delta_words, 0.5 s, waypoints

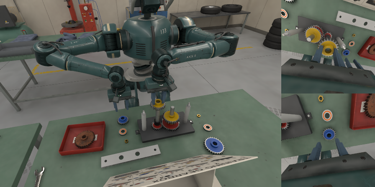R -119 537 552, 0 100 0, -98 0 -22, 47. L 64 441 493, -1 100 1, -98 -1 -21, 34. Base. Camera 1443, -2 62 78, 100 3 0

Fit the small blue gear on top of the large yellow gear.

R left 4 down 42 away 1 tipaway 0 L right 1 down 11 near 1 tipaway 0 close 33 B500500500
